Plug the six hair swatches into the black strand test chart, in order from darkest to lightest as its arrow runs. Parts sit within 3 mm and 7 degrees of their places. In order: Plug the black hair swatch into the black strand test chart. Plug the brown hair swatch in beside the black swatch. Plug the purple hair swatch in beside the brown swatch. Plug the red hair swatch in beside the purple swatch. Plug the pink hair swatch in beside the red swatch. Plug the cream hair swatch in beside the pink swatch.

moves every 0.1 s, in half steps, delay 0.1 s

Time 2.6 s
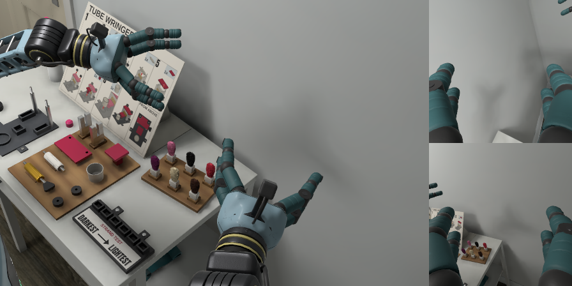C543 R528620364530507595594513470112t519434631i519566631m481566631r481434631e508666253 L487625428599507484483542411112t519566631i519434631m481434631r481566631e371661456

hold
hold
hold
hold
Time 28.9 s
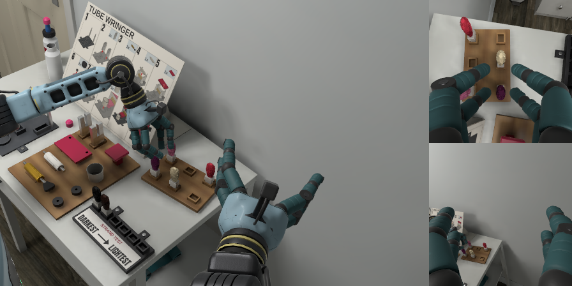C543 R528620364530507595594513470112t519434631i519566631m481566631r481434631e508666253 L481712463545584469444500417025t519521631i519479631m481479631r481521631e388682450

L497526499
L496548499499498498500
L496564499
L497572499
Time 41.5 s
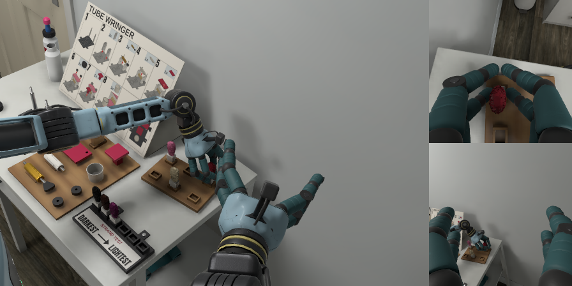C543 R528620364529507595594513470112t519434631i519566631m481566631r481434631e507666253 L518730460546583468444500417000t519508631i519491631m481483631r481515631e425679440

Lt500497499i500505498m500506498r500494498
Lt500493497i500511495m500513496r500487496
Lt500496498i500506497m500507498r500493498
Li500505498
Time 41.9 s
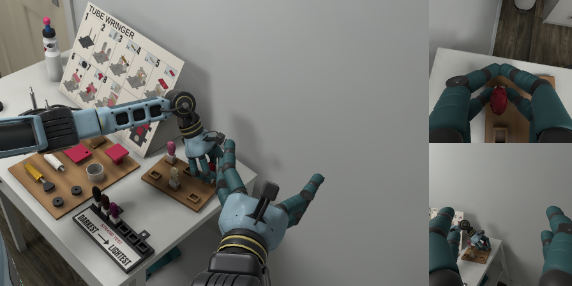C543 R528620364529507595594513470112t519434631i519566631m481566631r481434631e507666253 L518730460546583468444500417000t519505631i519493631m481485631r481513631e425679440

hold
Lt500498499i500504498
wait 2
L497484499
L495472497
L481462487499502498500
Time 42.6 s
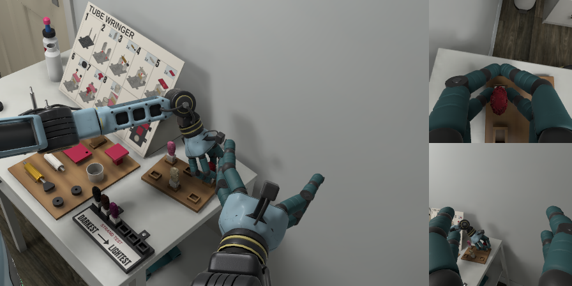C543 R528620364529507595594513470112t519434631i519566631m481566631r481434631e507666253 L518729460546583468444500417000t519506631i519493631m481485631r481513631e425679440

L463462470e450530514
L438466451499504498500
L417472432500506500500
L405478421500510500500
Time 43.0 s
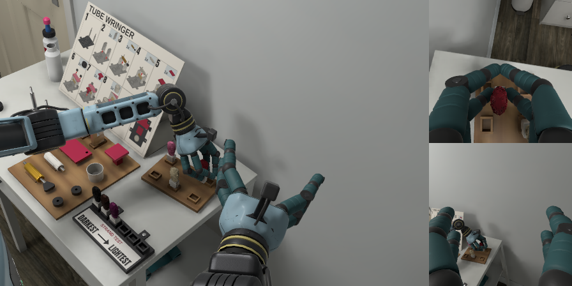C543 R528620364529507595594513470112t519434631i519566631m481566631r481434631e507666253 L511723454547583468443501418000t519506631i519493631m481485631r481513631e416683443

L401484416500512500500i500504498
L401488416498512501500
L399490417498512501500e406514503
L399492417498512501500e407508499
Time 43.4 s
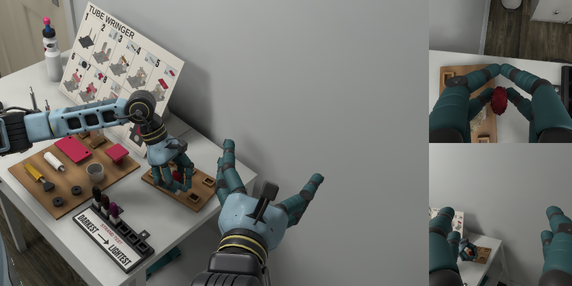C543 R528620364529507595594513470112t519434631i519566631m481566631r481434631e507666253 L494720440545583467439502421000t519506631i519493631m481485631r481513631e397688445

L401494416498514501500
L402498418498512501500
L405504421498510501500t500498498
L420514434498508501500
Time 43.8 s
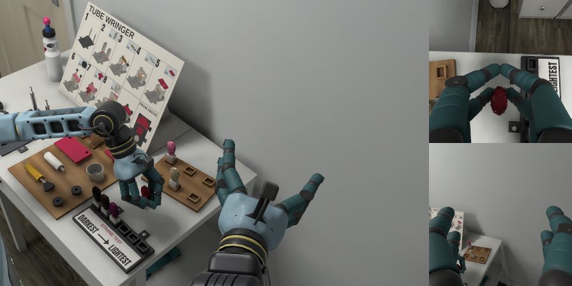C543 R528620364529507595594513470112t519434631i519566631m481566631r481434631e507666253 L476719425543583464434503425000t519506631i519493631m481485631r481513631e379688445

L439524448
L464530467t500498499i500503498
L482530485
L494522496
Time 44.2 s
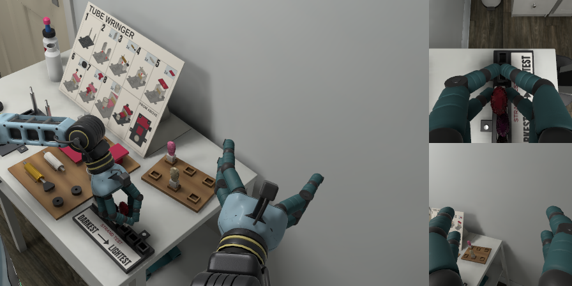C543 R528620364529507595594513470112t519434631i519566631m481566631r481434631e508666253 L467723417542583463432502427000t519506630i519493630m481485631r481513631e368685445

hold
hold
hold
L496500499503500501500
L496502499503500503500
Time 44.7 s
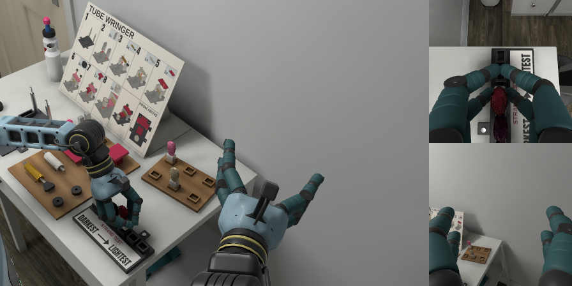C543 R528620364529507595594513470112t519434631i519566631m481566631r481434631e508666253 L466725416542583462432502427000t519506630i519493630m481485631r481513631e367685444

L497506499
L497506499
L498506501
L498506501
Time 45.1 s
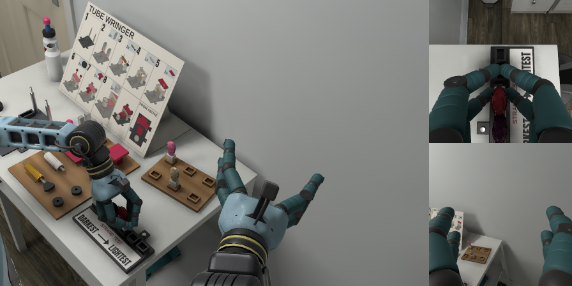C543 R528620364529507595594513470112t519434631i519566631m481566631r481434631e508666253 L466726416541584463431501427000t519506630i519493630m481485631r481513631e368686444

L497508499
L497508499
L497506499
hold
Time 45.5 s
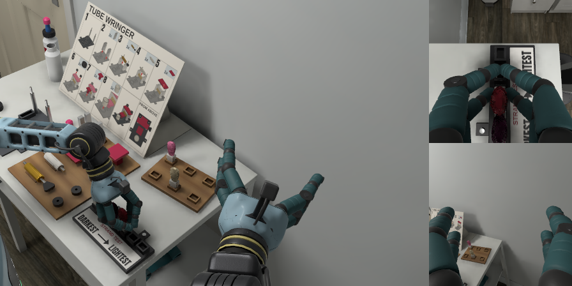C543 R528620364529507595594513470112t519434631i519566631m481566631r481434631e508666253 L466728416541584463431502427000t519506630i519493630m481485631r481513631e367686444

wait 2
L497504499
L497508499
L498510501
L498510501
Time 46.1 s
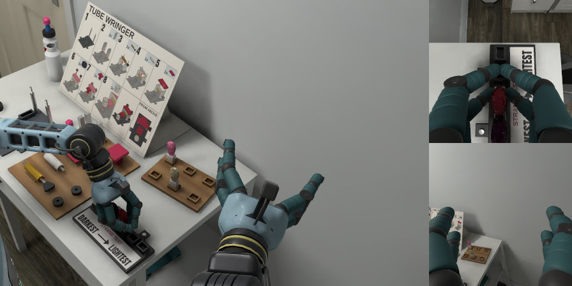C543 R528620364529507595594513470112t519434631i519566631m481566631r481434631e508666253 L466729416541584463431502427000t519506630i519493630m481485631r481513631e367686443

L499508498
L499506498i500503499
Lt500503500i500499500m500503499r500497499
Lt500511501i500490501m500498500r500503500
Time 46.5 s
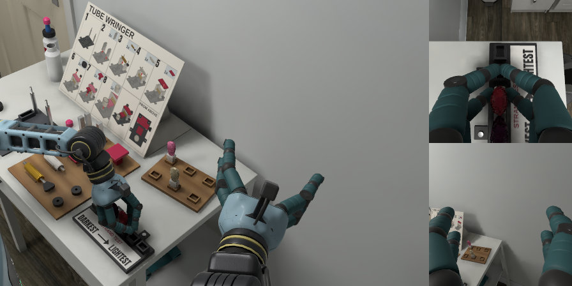C543 R528620364529507595594513470112t519434631i519566631m481566631r481434631e508666253 L466730416541584463431501427000t519506630i519493630m481485631r481513631e367687443

Lt500515501i500485501m500494500r500507500
Lm500494500r500507500
hold
Li500497500
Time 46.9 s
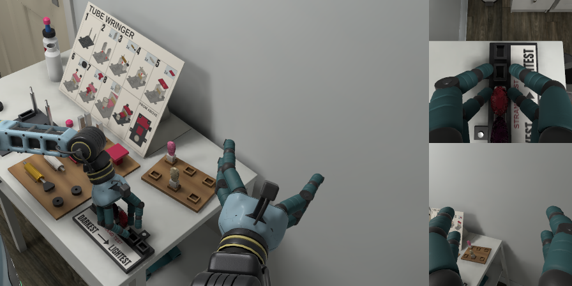C543 R528620364529507595594513470112t519434631i519566631m481566631r481434631e508666253 L466731416541584463431501427023t519520631i519481631m481481631r481519631e367687443

hold
hold
Lt500499500i500501500
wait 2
L497482499
L497460499e504496505
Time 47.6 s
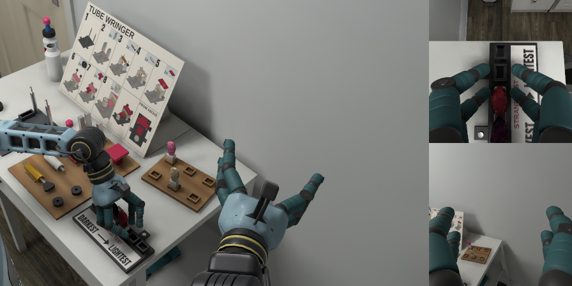C543 R528620364529507595594513470112t519434631i519566631m481566631r481434631e508666253 L466730416541584463431501427026t519521631i519479631m481479631r481521631e367687443

L499424503
L500400506
L508394525501498502500
L519408546501498504500
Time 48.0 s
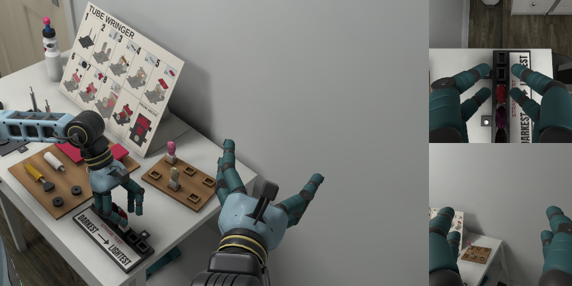C543 R528620364530507595594513470112t519434631i519566631m481566631r481434631e508666253 L466717417541584464432502427026t519521631i519479631m481479631r481521631e368684445

L531438576502494506500
L542466598504492505500
L547488613504490505500
L549500619506490506500
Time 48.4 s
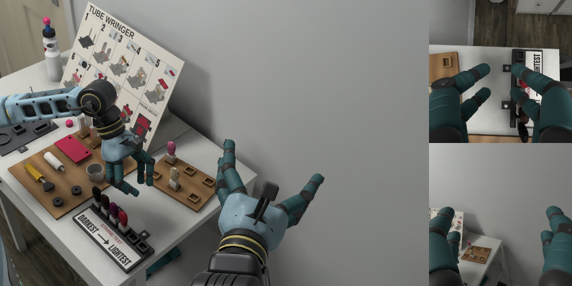C543 R528620364530507595594513470112t519434631i519566631m481566631r481434631e508666253 L472707431539586466434501425026t519521631i519479631m481479631r481521631e376682449

L550506621507490508500
L550508622507488508500
L551508624506488506500
L550508622508488506500
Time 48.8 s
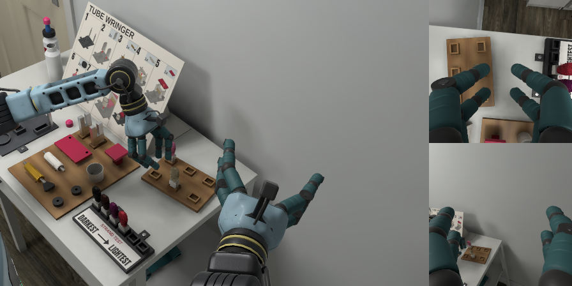C543 R528620364530507595594513470112t519434631i519566631m481566631r481434631e508666253 L481708453537588470439499421026t519521631i519479631m481479631r481521631e388681451

L545512614508490506500
L542514602508492504500
L529518575
L517520547504496501500
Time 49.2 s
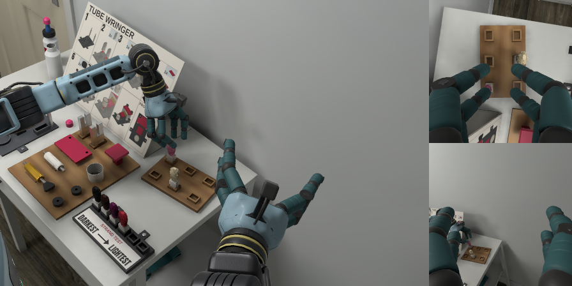C543 R528620364530507595594513470112t519434631i519566631m481566631r481434631e508666253 L490710473535590474443499418026t519521631i519479631m481479631r481521631e403676452

L507516521
L501508508
hold
hold
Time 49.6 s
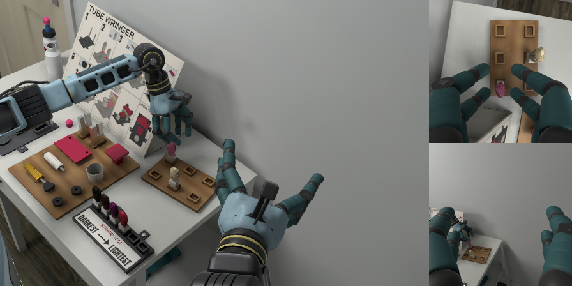C543 R528620364530507595594513470112t519434631i519566631m481566631r481434631e508666253 L491712478535590476444499417026t519521631i519479631m481479631r481521631e407674451

hold
L497512499
L497528499
L497550499
L497564499e506524485
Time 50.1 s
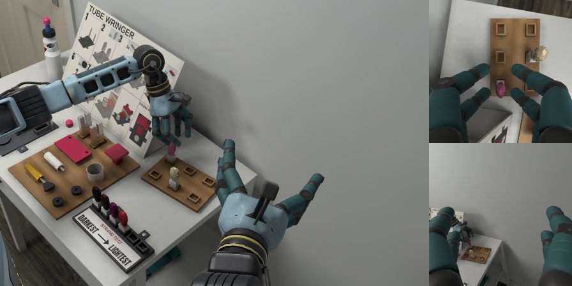C543 R528620364529507595594513470112t519434631i519566631m481566631r481434631e508666253 L491714478535591476444500417026t519521631i519479631m481479631r481521631e407675451

L497572499
L497566499502500499500
L497552499
L497534499
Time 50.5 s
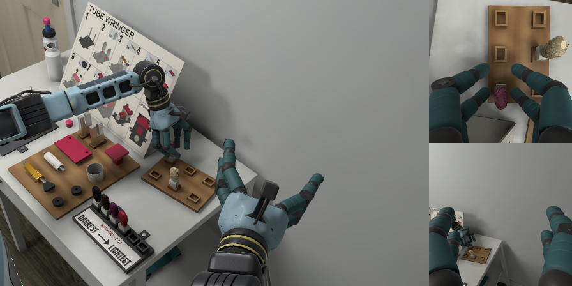C543 R528620364530507595594513470112t519434631i519566631m481566631r481434631e507666253 L491726478535590476444500417026t519521631i519479631m481479631r481521631e408679449

L497516499
hold
L497500499
Lt500495500i500505500m500505500r500494500
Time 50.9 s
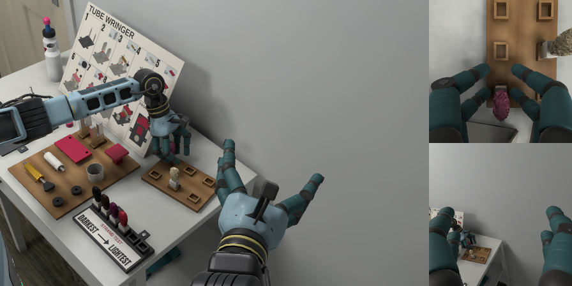C543 R528620364529507595594513470112t519434631i519566631m481566631r481434631e507666253 L491731478535591476444500417026t519521631i519479631m481479631r481521631e408680448

hold
Lt500495500i500505500m500505500r500494500
Lt500495500i500505500m500505500r500494500
Lt500495500i500505500m500505500r500494500
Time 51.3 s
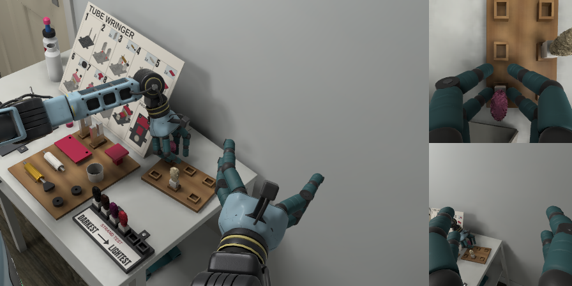C543 R528620364529507595594513470112t519434631i519566631m481566631r481434631e507666253 L491731478535591477444500417015t519515631i519484631m481483631r481515631e408680448

Lt500495500i500505500m500502500r500499500
Lt500495500i500505500m500500499
Lt500495500i500505500m500500499
Lt500495500i500505500
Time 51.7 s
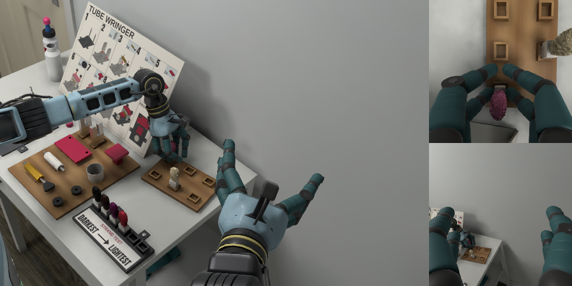C543 R528620364529507595594513470112t519434631i519566631m481566631r481434631e507666253 L491731478535591477444500417003t519509631i519490631m481484631r481515632e408680448

Lt500498500r500498499
Lt500497498i500505497m500506498r500492497
Lt500494496i500510494m500512496r500487495
Lt500491495i500515492m500517494r500482493
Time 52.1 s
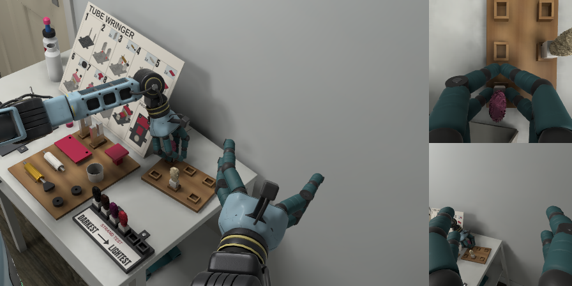C543 R528620364529507595594513470112t519434631i519566631m481566631r481434631e507666253 L491731478535591477444500417000t519506631i519493631m481484631r481513631e408680448

Lt500497499i500505498m500507498r500492498
Lt500499500i500502499m500504499r500495498
hold
Lt500499499i500502499m500505498
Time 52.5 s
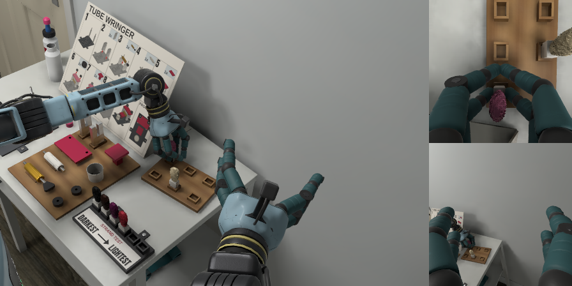C543 R528620364529507595594513470112t519434631i519566631m481566631r481434631e507666253 L491731478535591477444500417000t519506631i519493630m481484631r481513631e408680448

L497490499
L497474499
L494452489
L490428470500502500500
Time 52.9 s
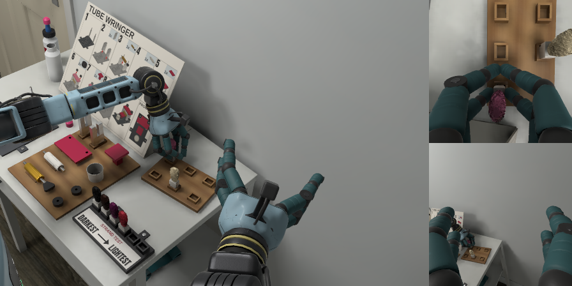C543 R528620364529507595594513470112t519434631i519566631m481566631r481434631e507666253 L491728478535591477444500417000t519506630i519493630m481484631r481513631e407680448

L483420442500504500500i500503498
L473430410500506500500
L465448387500508500500i500503499e444518501
L464460375497508499500
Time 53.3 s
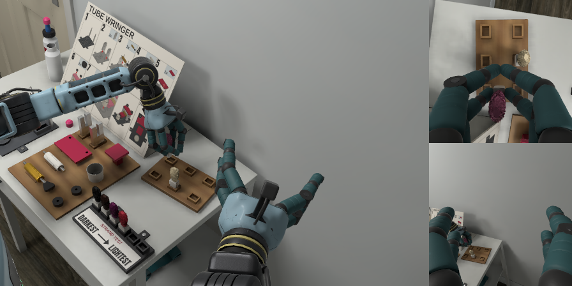C543 R528620364529507595594513470112t519434631i519566631m481566631r481434631e507666253 L488716467535591477442502418000t519506630i519493630m481484631r481513631e400679451

L462468369497510499500
L462470369497510499500
L462472369498510501500
L462472369498510501500
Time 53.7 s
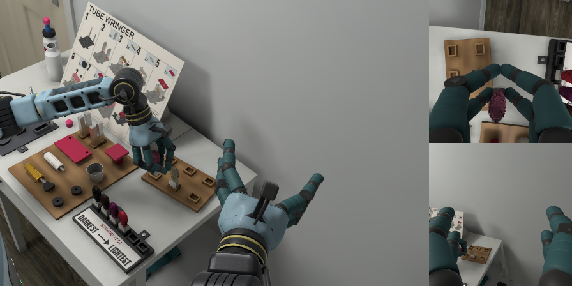C543 R528620364529507595594513470112t519434631i519566631m481566631r481434631e508666253 L482710444535591476438503421000t519507630i519493630m481484631r481513631e391682450

L462476371498510501500
L462484378497510499500e494518487
L467506391497510499500
L473538410
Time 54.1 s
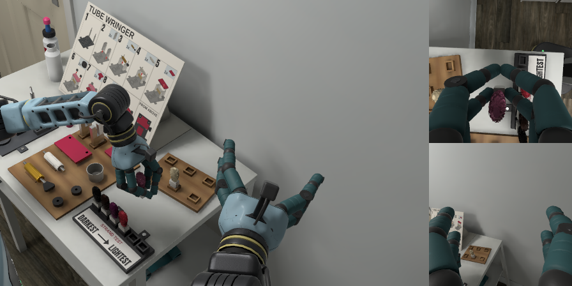C543 R528620364529507595594513470112t519434631i519566631m481566631r481434631e508666253 L476706422534590475434504425000t519507630i519493630m481484631r481513631e387684449

L480568433498506501500
L486588456
L490588476
L494572489
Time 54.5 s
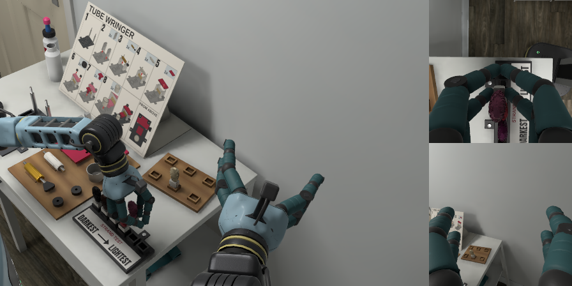C543 R528620364529507595594513470112t519434631i519566631m481566631r481434631e508666253 L473718411533590473432503427000t519507630i519493630m481484631r481513631e384688446

L494546496
hold
L498506501
hold
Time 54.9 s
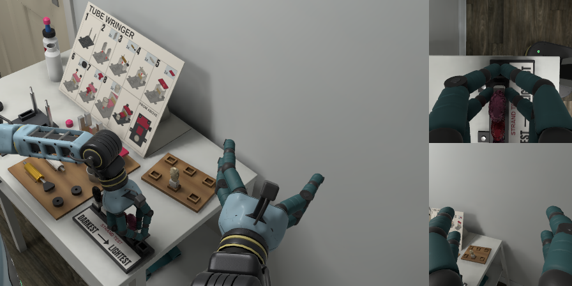C543 R528620364529507595594513470112t519434631i519566631m481566631r481434631e508666253 L472726410533590473432503427000t519507630i519493630m481484631r481513631e381690444

hold
hold
L497502499503502501500
L497504499507502502500
L499506498
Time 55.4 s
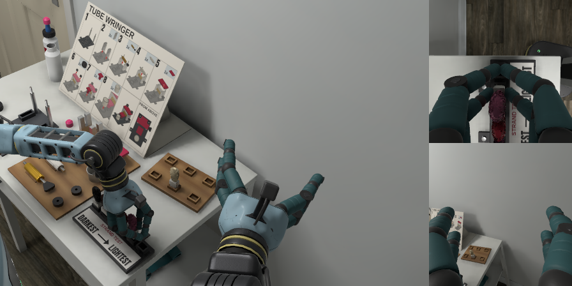C543 R528620364530507595594513470112t519434631i519566631m481566631r481434631e508666253 L472726410533591473431503427000t519507630i519493630m481484631r481513631e382690444

L499506498
L498506501
L497506499
L497508499
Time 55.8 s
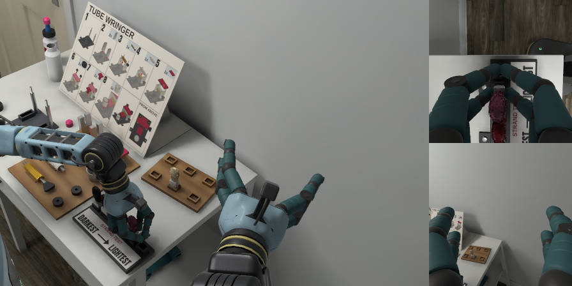C543 R528620364529507595594513470112t519434631i519566631m481566631r481434631e508666253 L473728410532591475431504428000t519507630i519493630m481484631r481513631e382691444

L497508499
hold
hold
hold
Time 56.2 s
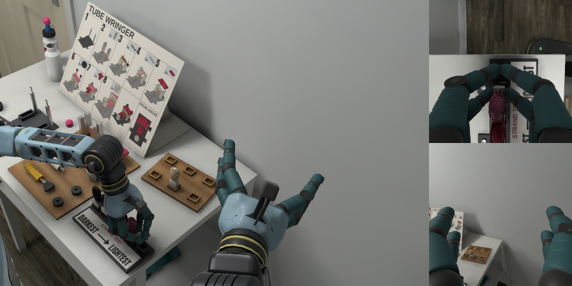C543 R528620364529507595594513470112t519434631i519566631m481566631r481434631e508666253 L473729410532591475431504428000t519507630i519493630m481484631r481513631e382691444

L498502501
L498506501
L498510501
L497510499
L497508499
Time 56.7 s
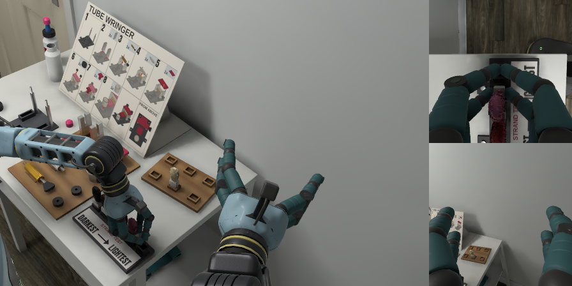C543 R528620364529507595594513470112t519434631i519566631m481566631r481434631e508666253 L473730410532591475431504427000t519507630i519493630m481484631r481513631e382691443

hold
L498502501t500502500i500499500m500503499r500498499
Lt500509501i500491501m500498500r500504500
Lt500513501i500487501m500495500r500508500
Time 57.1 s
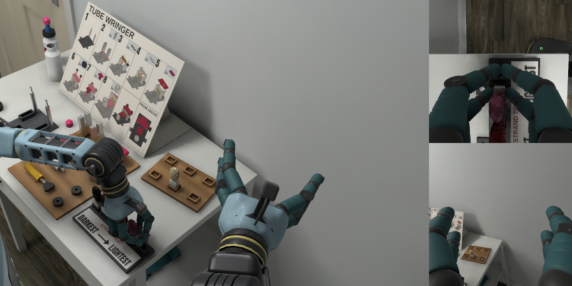C543 R528620364529507595594513470112t519434631i519566631m481566631r481434631e508666253 L473731410532591475431504428000t519508630i519492630m481484631r481513631e382691443

Lt500511501i500488501m500495500r500508500
Lr500505500
Lt500503500
hold
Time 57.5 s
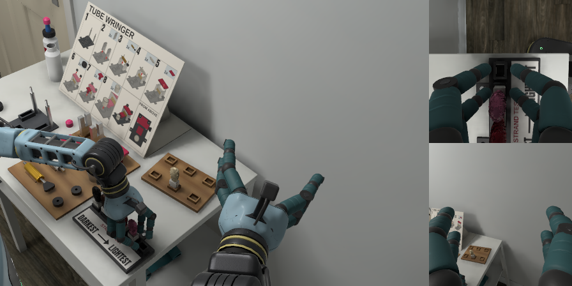C543 R528620364529507595594513470112t519434631i519566631m481566631r481434631e508666253 L473731410532591475431504428025t519521631i519480632m481479631r481521631e382691443

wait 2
L497484499
L497464499
L498432501
L501410504e525488513
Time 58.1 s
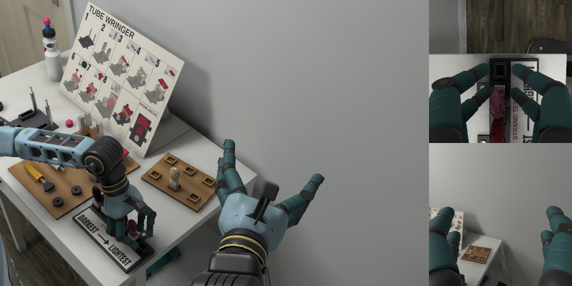C543 R528620364529507595594513470112t519434631i519566631m481566631r481434631e508666253 L472729410532591475431504428026t519521631i519479632m481479631r481521631e382691444

L508406518497498499500
L517414534496496499500
L531434562495494497500
L540454586492492494500
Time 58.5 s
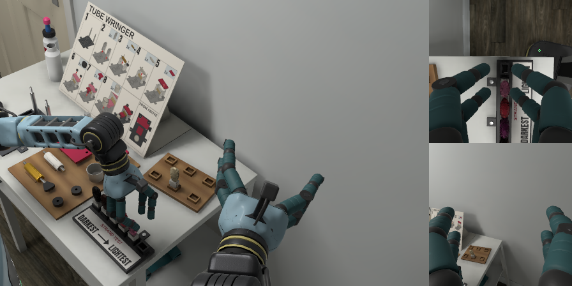C543 R528620364530507595594513470112t519434631i519566631m481566631r481434631e508666253 L474713413533591475432504427026t519521631i519479632m481479631r481521631e386688446

L548476602489488493500
L553492611489486491500
L554502613491486490500
L554508613491486490500
